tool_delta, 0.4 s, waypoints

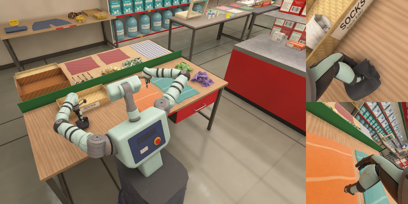R -46 912 1334, 0 100 0, 9 0 100, 59, tips 13 3 104, 18 75 106, 3 75 106. L -546 1028 1003, 41 71 -57, 42 -70 -58, 12, tips 13 -28 104, 18 -52 105, 4 -53 105. Base. Camera 1814, 0 64 77, 100 0 0

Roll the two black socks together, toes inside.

R500500500500500500501t500500500i500500500m500500500 L500497498506500500516t499510500i500493500m500495500 B500500500
